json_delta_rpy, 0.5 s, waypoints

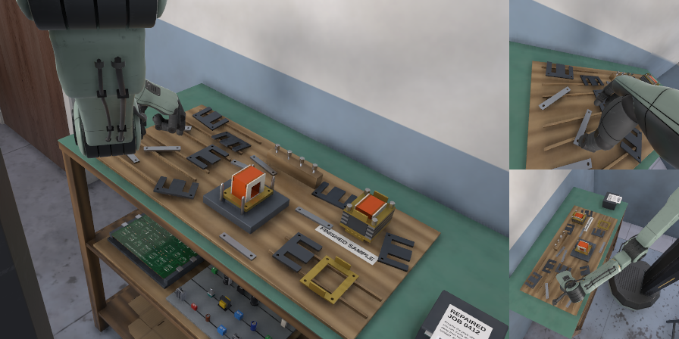R 559 430 80, 10 10 -99, 70 -71 0, 50, tips 20 9 149, 20 104 150, 8 52 90, -13 48 80. Base. Camera -172 -339 744, 68 44 -59, 59 -80 9

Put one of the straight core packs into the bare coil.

{"arm": {"position": {"x": -2.6, "y": -8.4, "z": -41.9}, "rotation": {"roll": 0.2, "pitch": 0.2, "yaw": 0.9}, "thumb": {"thumb_x": -0.1, "thumb_y": -0.3, "thumb_z": 0.0}, "index": {"index_x": 0.0, "index_y": 0.2, "index_z": 0.0}, "middle": {"middle_x": 0.0, "middle_y": 0.7, "middle_z": -0.5}, "ring": {"ring_x": -0.8, "ring_y": 0.0, "ring_z": -0.4}}}
